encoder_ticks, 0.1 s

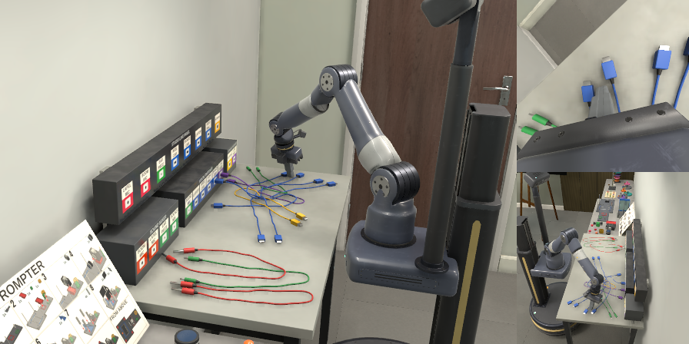R joints 40 51 71 -24 55 87, 439 -413 18, -14 -31 -94, -92 39 0, 0. Torso joints 422. Base. Camera 92 1609 758, 21 -92 -34, -97 -24 3
2502,2627,2853,1777,2672,3033,0,422,0,0,2048

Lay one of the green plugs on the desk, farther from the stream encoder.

2499,2639,2829,1781,2684,3029,0,422,0,0,2048
